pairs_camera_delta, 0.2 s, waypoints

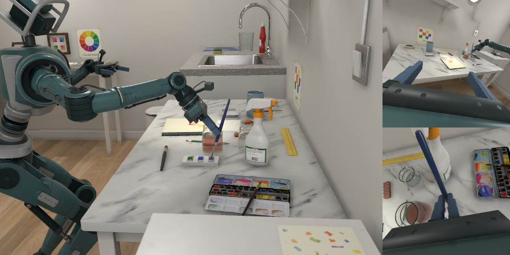R 83 11 1230, 66 73 20, -5 30 -95, 9. L -374 -293 1933, 84 20 -50, -53 26 -80, 110. Base. Camera 507, -3 -95 -31

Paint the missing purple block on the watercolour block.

R: position x=-1 y=+1 z=+0 grip=-9 | base forward=+0 left=+0 turn_left=+0.0
